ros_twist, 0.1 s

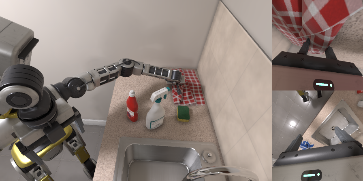R 339 38 410, 0 0 -100, 0 100 0, 110. L 251 822 28, -22 56 -80, -80 -57 -19, 48. Base. Camera 623 20 822, -47 51 -72, 73 68 0

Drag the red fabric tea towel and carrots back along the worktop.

right_twist: {linear: {x: 0.000, y: 0.000, z: 0.000}, angular: {x: 0.00, y: 0.00, z: 0.00}}
right_gripper: {position: 0.110}
left_twist: {linear: {x: -0.138, y: -0.112, z: 0.004}, angular: {x: -0.06, y: 0.09, z: -0.05}}
left_gripper: {position: 0.045}
cmd_vel: {linear: {x: 0.000, y: 0.000}, angular: {z: 0.00}}
